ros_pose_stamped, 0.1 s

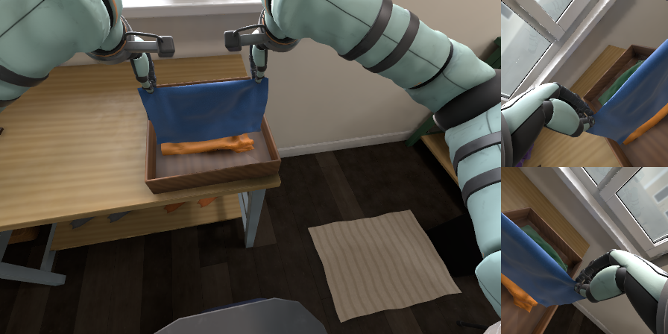R 579 -115 216, 0 1 -100, 100 0 0, 0, tips 13 37 103, 18 48 105, 4 47 104. L 575 92 216, 0 0 -100, -100 0 0, 0, tips 13 -36 102, 18 -48 104, 4 -47 104. Base. Camera 201 -16 491, 53 -14 -84, -18 -98 5
right_pose: {position: {x: 0.5788, y: -0.1148, z: 0.2163}, orientation: {x: -0.706, y: -0.708, z: -0.001, w: 0.003}}
right_gripper: {position: 0.0000}
right_thumb: {thumb_x: 0.0131, thumb_y: 0.0370, thumb_z: 0.1026}
right_index: {index_x: 0.0177, index_y: 0.0481, index_z: 0.1046}
right_middle: {middle_x: 0.0037, middle_y: 0.0470, middle_z: 0.1041}
left_pose: {position: {x: 0.5753, y: 0.0917, z: 0.2157}, orientation: {x: 0.709, y: -0.705, z: 0.000, w: 0.002}}
left_gripper: {position: 0.0000}
left_thumb: {thumb_x: 0.0131, thumb_y: -0.0360, thumb_z: 0.1023}
left_index: {index_x: 0.0176, index_y: -0.0476, index_z: 0.1044}
left_middle: {middle_x: 0.0037, middle_y: -0.0472, middle_z: 0.1040}
base: {forward: 0.0000, left: 0.0000, turn_left: 0.000}

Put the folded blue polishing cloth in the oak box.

right_pose: {position: {x: 0.5781, y: -0.1146, z: 0.1986}, orientation: {x: -0.706, y: -0.708, z: -0.002, w: 0.002}}
right_thumb: {thumb_x: 0.0134, thumb_y: 0.0436, thumb_z: 0.0997}
right_index: {index_x: 0.0173, index_y: 0.0422, index_z: 0.1024}
right_middle: {middle_x: 0.0038, middle_y: 0.0461, middle_z: 0.1037}
left_pose: {position: {x: 0.5747, y: 0.0920, z: 0.1990}, orientation: {x: 0.709, y: -0.705, z: 0.001, w: 0.001}}
left_thumb: {thumb_x: 0.0140, thumb_y: -0.0408, thumb_z: 0.1002}
left_index: {index_x: 0.0172, index_y: -0.0419, index_z: 0.1024}
left_middle: {middle_x: 0.0037, middle_y: -0.0459, middle_z: 0.1030}
base: {forward: 0.0000, left: 0.0001, turn_left: 0.000}
